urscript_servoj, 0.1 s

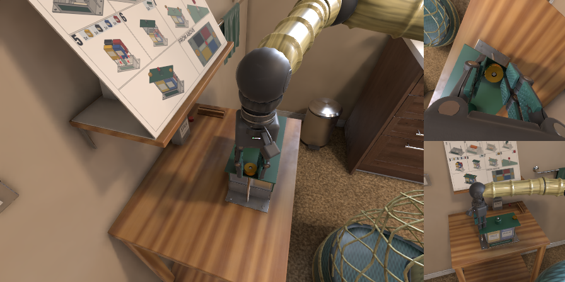R joints 97 4 90 93 97 88 -25, 635 263 174, 1 3 -100, 91 41 2, 37. Torso joints 629. Camera 541 567 581, 38 -59 -71, -87 -49 -7
servoj([1.6992, 0.0757, 1.5640, 1.6280, 1.6891, 1.5314, -0.4400])
rq_move(171)
set_torso([0.629])

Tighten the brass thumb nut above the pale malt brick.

servoj([1.6897, 0.0753, 1.5726, 1.6252, 1.6860, 1.5411, -0.8905])
